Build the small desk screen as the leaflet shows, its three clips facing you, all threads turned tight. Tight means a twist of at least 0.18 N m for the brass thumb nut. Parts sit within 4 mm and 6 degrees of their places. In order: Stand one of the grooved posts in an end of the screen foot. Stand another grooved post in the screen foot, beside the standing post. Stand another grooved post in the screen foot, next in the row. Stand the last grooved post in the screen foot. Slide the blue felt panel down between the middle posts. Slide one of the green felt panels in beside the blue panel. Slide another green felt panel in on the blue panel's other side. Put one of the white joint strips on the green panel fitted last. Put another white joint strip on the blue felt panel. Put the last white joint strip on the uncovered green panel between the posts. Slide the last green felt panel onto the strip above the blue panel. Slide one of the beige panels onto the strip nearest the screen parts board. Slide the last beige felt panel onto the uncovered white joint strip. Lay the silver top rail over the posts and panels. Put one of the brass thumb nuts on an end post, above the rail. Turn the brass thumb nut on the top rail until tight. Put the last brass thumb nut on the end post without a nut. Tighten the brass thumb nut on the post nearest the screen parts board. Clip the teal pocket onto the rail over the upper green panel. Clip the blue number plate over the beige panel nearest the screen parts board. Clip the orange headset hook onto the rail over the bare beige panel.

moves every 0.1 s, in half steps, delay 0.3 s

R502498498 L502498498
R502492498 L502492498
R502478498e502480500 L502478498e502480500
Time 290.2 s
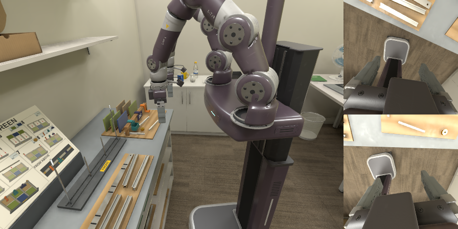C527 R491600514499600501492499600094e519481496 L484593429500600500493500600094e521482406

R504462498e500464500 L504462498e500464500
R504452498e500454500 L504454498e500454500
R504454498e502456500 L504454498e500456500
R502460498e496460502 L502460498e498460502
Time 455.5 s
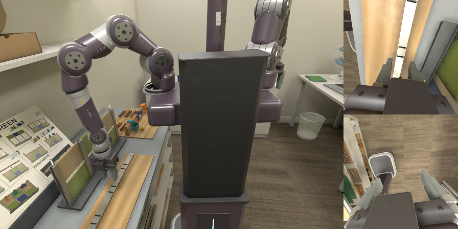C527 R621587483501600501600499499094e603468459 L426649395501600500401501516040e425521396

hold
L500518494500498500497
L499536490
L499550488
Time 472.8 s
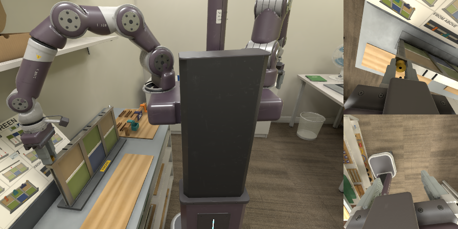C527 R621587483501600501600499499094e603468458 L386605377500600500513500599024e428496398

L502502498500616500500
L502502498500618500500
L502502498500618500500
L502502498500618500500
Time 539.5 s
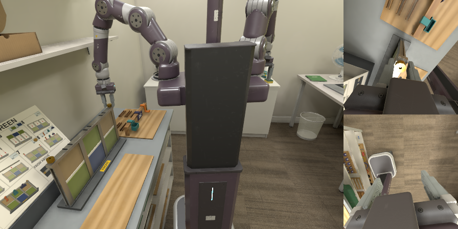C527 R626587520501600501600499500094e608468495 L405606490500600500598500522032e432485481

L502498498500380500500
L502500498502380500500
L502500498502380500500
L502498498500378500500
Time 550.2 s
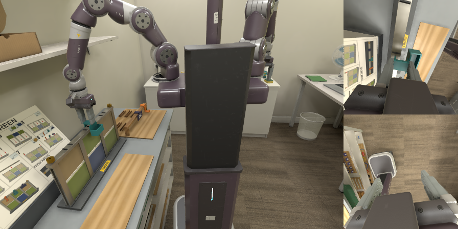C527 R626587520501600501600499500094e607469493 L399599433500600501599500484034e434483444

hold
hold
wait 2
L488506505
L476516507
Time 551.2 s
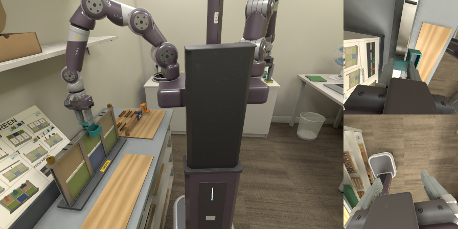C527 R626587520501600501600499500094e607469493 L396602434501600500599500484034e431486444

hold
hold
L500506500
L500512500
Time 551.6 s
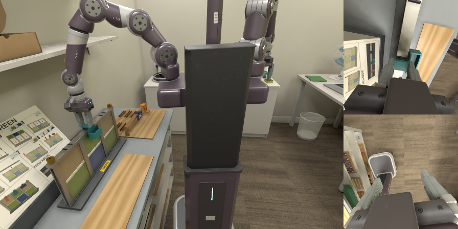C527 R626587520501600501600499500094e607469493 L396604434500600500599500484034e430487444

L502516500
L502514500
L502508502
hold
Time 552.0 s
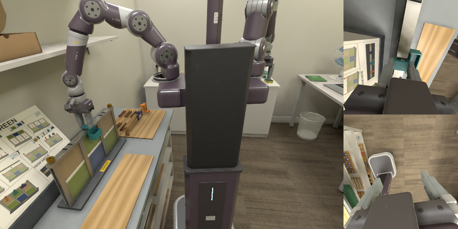C527 R626587520501600501600499500094e607469493 L396606434500600500599500484034e429488444

hold
L502506502498500500500
hold
hold
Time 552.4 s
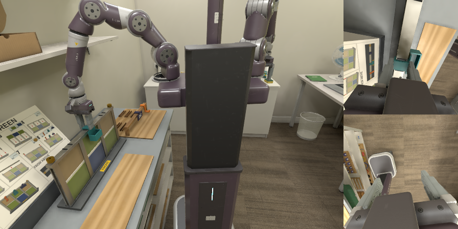C527 R626588520501600501600499500094e607469494 L396607434500600500599500484034e429489444

L502506502500500500512
hold
hold
hold
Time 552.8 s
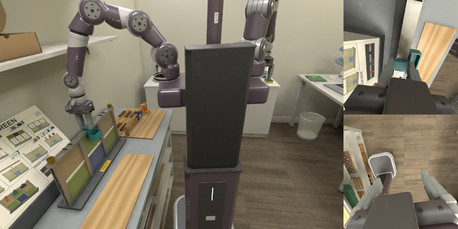C527 R626588520501600501600499500094e607469494 L396607434500600500599500484035e429489444

L500494500
L502478500
L506460504
L523452525500500500503
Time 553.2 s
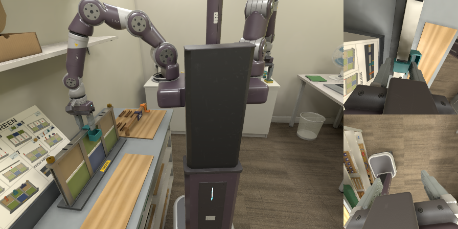C527 R626587520501600501600499500094e607469493 L396607434500600500599500484046e428490444

L543456552
L562480577
L574506594
L580524604502502498500
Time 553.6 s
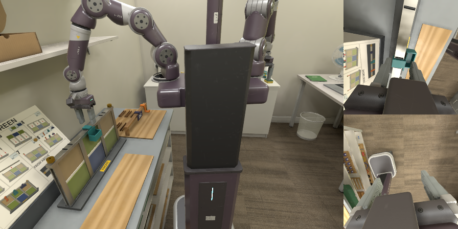C527 R626587520501600501600499500094e607469493 L399600438499600499599500484049e432484446

L580534608
L575540612
L569540614
L561540619502502500500
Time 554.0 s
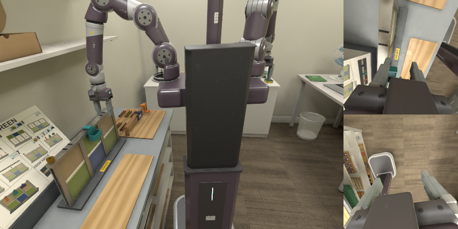C527 R626587520501600501600499500094e607469493 L414602457500600499599500484049e437479457

Re500500502 L551542623e516538605
Re500500504 L539544628e530544606
Re502500504 L526540631500500502500e540546600
Re502500504 L516538631e539546594
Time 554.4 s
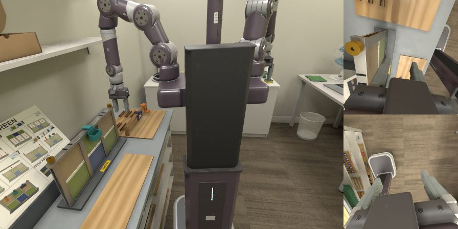C527 R626587520501600501600499500094e607469494 L428612485500600500598500483049e437486482

L512540632500502500500
L503542630
L493542631
L483540629
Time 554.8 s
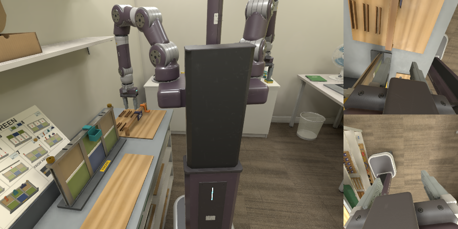C527 R626587520501600501600499500094e607468494 L431619509499600499598501483049e443493497

L481540621
L484538601
L487536581
L491534551
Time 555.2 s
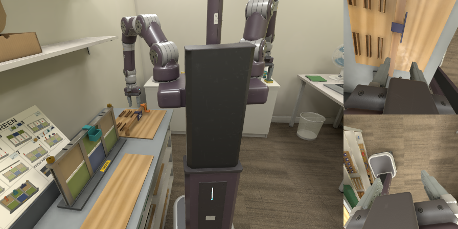C527 R626588520501600501600499500094e607468494 L429628536500600498598500482049e447505514

L497530520502502500500
L500520504
hold
hold
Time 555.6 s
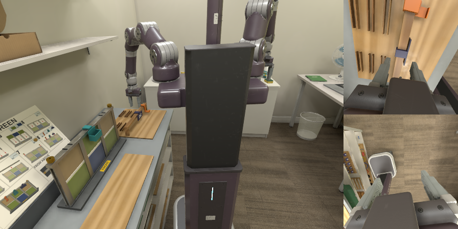C527 R626588520501600501600499500094e607468494 L427636551500600499598500482049e448518522

hold
hold
hold
L500498496
hold
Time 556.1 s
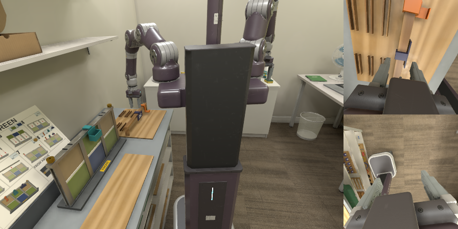C527 R626588520501600500600499500094e607468494 L427638551500600499598500481049e447521522

hold
hold
L502512500500500500497
L502526502
L502538502502500500500
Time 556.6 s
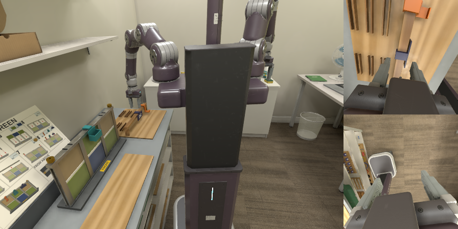C527 R626588520501600501600499500094e607468494 L427638551500600499598500481049e447521522

L500542504
L500534502
L502524500
L502510498
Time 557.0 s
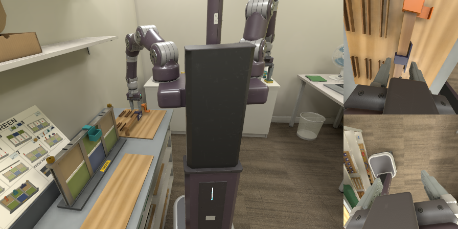C527 R626588520501600501600499500094e607468494 L427645552500600500598500481046e447528523

hold
hold
L500498498500500502479
hold
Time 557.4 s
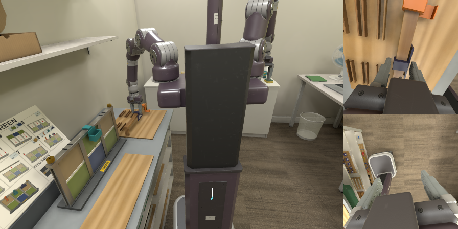C527 R626588520501600501600499500094e607468494 L427649552500600500598500481046e447531524

L500498498500500500500
hold
hold
hold
L502478498
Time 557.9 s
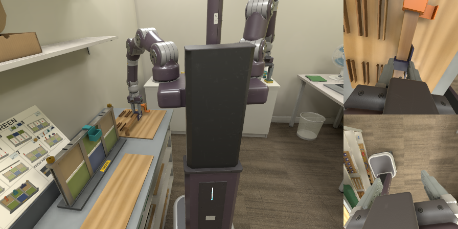C527 R626588520501600500600499500094e607468494 L427649552500600500598500481034e447531524

L502454498
L502422492
L501398480
L502390460
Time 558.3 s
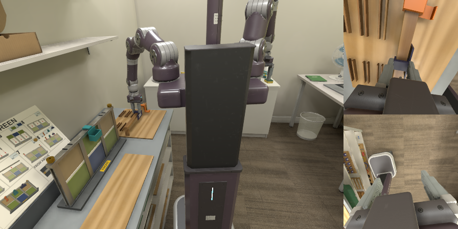C527 R626588520501600500600499500094e607468494 L427645552499600500598501481034e447527523

L502392438
L503406412498498498500
L504426390
L499442376
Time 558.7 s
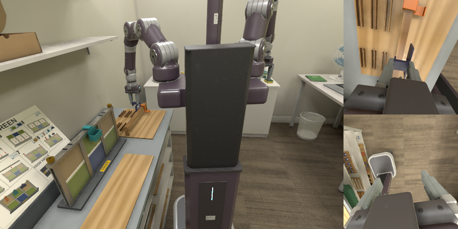C527 R626588520501600500600499500094e607468494 L427626546499600501598501481034e448511519

L492448368498498500500
L482452367
L474454367
L462454370
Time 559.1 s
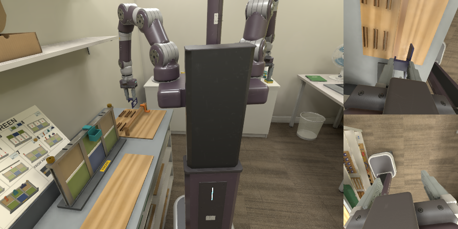C527 R626588520501600500600499500094e607468494 L427611524500600501598501482034e448492505

L453454375496498500500
L445456379
L441462385498498500500
L440478393498498500500
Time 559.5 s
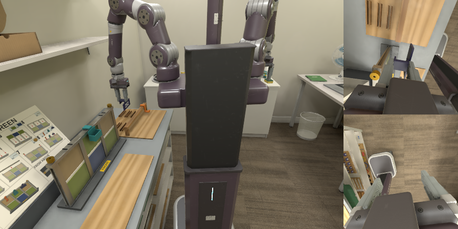C527 R626588520501600500600499500094e607468494 L419600494499600501599501483034e445479481

L447498407
L464518436
L482530467
L493522488
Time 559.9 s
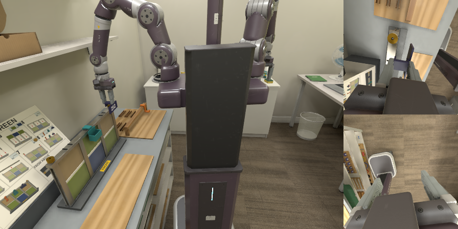C527 R626587520500600501600500500094e607468494 L409595474500600501599500484034e443477470

hold
hold
hold
L488506501
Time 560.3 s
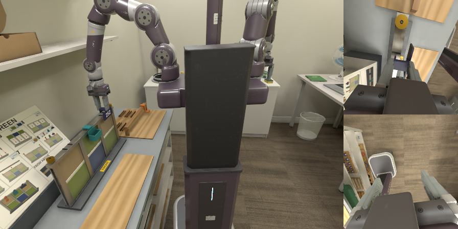C527 R626587520501600501600499500094e607468494 L405600468500600500599500484034e438481465

L474514503
L478520503
L492518500
L500510500500500500500
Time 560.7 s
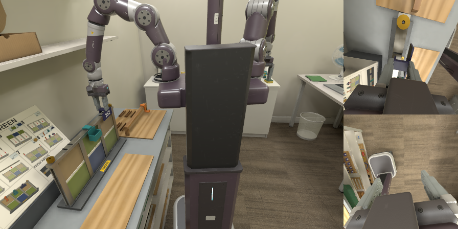C527 R626588520501600501600499500094e607468494 L403600468500600500599500484034e437482465

L502502500
hold
hold
L502506500
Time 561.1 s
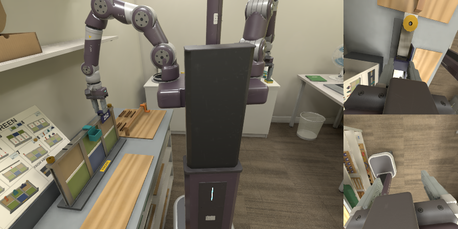C527 R626587520501600501600499500094e607468494 L401604468500600500599500484034e434485466

L502512500
L500516500
L500514498
L502508498
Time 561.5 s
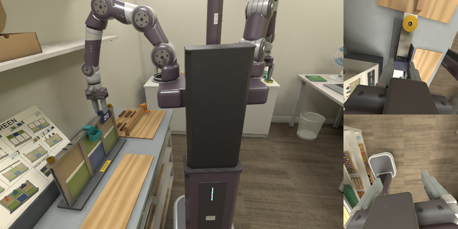C527 R626587520501600501600499500094e607468494 L401605468500600500599500484034e433486466

hold
hold
hold
L502504498500500500512
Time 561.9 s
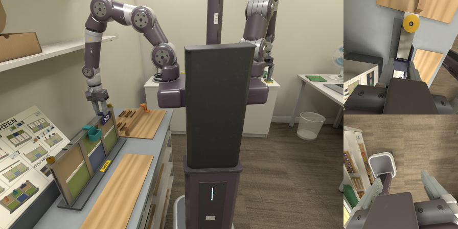C527 R626588520501600501600499500094e607468494 L401607468500600500599500484034e432487466

hold
hold
hold
L502488500
L502470502
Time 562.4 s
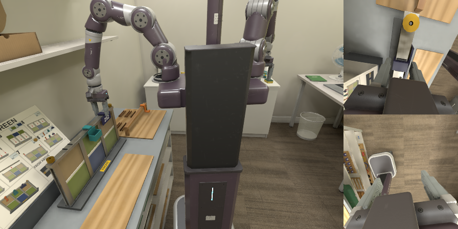C527 R626587520501600501600499500094e607468494 L401607468500600500599500484046e432488466

L507456518
L515452545500500500503
L522462573
L530478596
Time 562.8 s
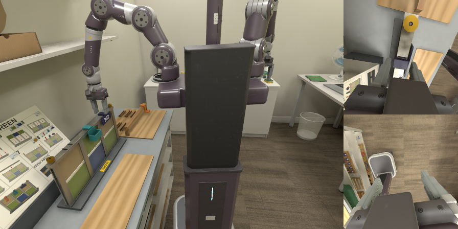C527 R626587520501600501600499500094e607468494 L402602470500600500599500484046e435484467

L532494612
L535506618502502500500
L537514622
L539518624
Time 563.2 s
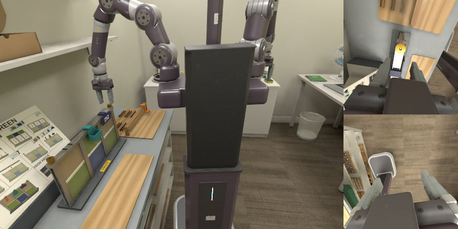C527 R626587520501600501600499500094e607468494 L406597485499600500599501484049e440480474

L539518626502502500500
L537520626
L539520628504502502500
L539520626
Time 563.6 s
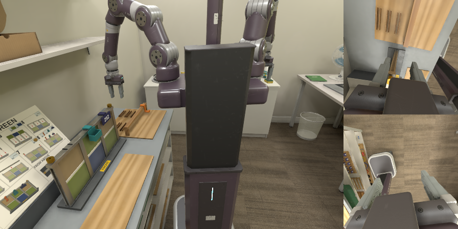C527 R626587520501600501600499500094e607468494 L413600511499600499599501483049e444483490

L537520626502500502500
L537524624
L537530622502502502500
L535538618
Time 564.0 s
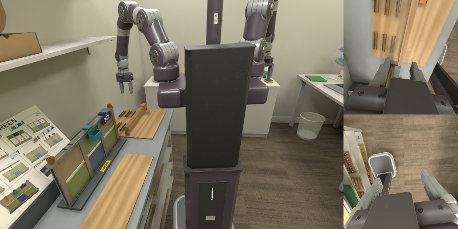C527 R626588520501600501600499500094e607468494 L422605541497600499598503483049e450492510

L532552610
L530568598
L525586581
L515598555
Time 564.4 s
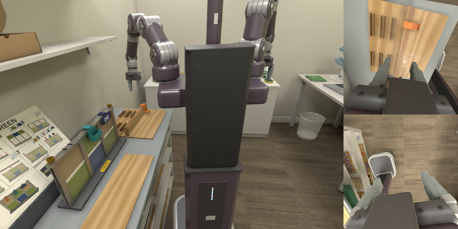C527 R626588520501600501600499500094e607468494 L429613566496600499598503482049e455507524

L510594531
L505570512
L500542502
L500518498
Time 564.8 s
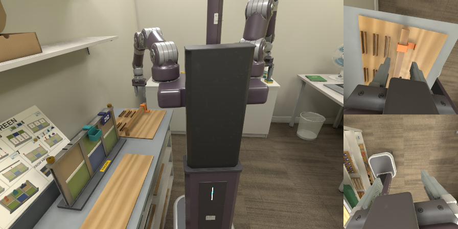C527 R626588520501600501600499500094e607468494 L433632580497600499598503482049e457530532

hold
hold
L500512500502502502497
L500526502
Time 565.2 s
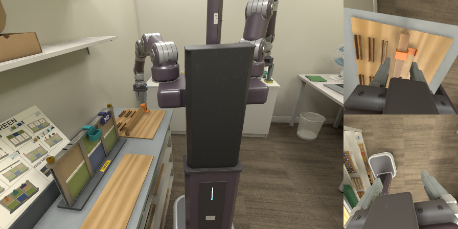C527 R626587520501600501600499500094e607468494 L433637580496600500598503482049e457535532

L500538502
L498542502
L498538500
L500524500
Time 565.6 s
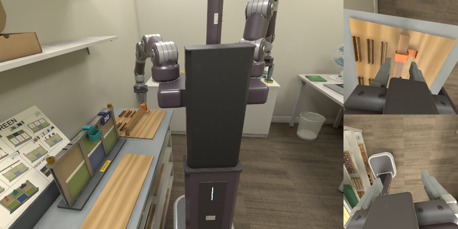C527 R626588520501600501600499500094e607468494 L433642581496600501598504481046e458540532

L500512498
hold
hold
L502498498500500500479
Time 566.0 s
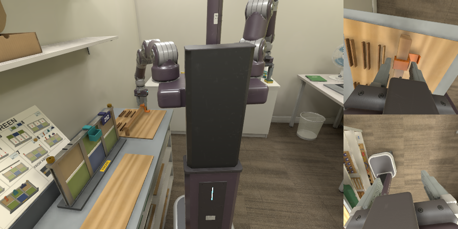C527 R626588520501600501600499500094e607468494 L432649581496600501598504481046e458548532

hold
hold
hold
hold
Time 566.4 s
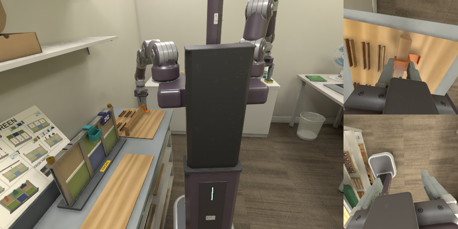C527 R626588520501600500600499500094e607468494 L432649581496600501598504481034e458548532

hold
L500482498
L500468494
L501462480
L503466456
L506464428
L508464401
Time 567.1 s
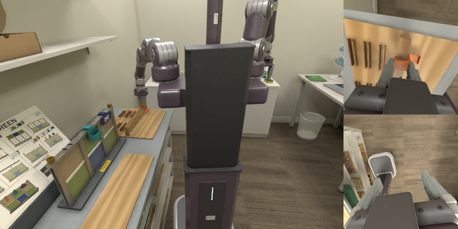C527 R626588520501600500600499500094e607468494 L432645581496600501598505481034e457541532

L509464385500500496500
L511466375
L509466371500498496500
L505466370
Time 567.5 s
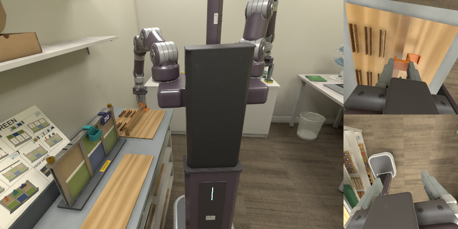C527 R626588520501600500600499500094e607468494 L434638565496600502598505481034e455522527

L501468370
L497468370
L495468372
Re500500502 L493466370e460454434
